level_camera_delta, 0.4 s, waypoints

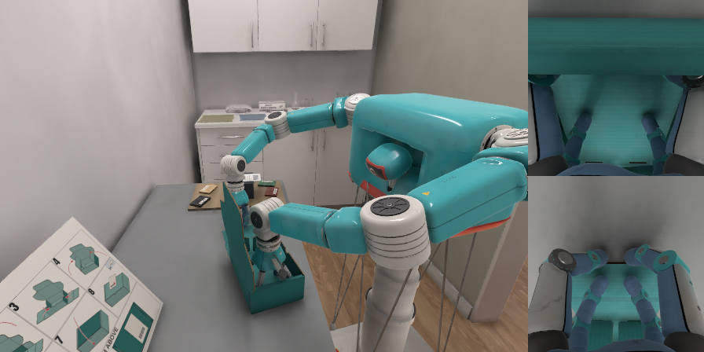R -97 556 858, 6 98 -20, 90 -14 -42, 27, tips 0 -20 123, 20 0 123, 0 20 123, -20 0 123. L 5 559 571, 0 100 0, -42 0 -91, 84, tips 0 50 123, 49 0 123, 0 -48 123, -51 0 123. Base. Camera 1374, -1 40 92, 100 1 0

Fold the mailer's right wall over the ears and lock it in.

R499507499500500500499t500500500i499500500m500500500r500500500 L501513500500500500502t500500500i496500501m500498500r496500500 B500500500
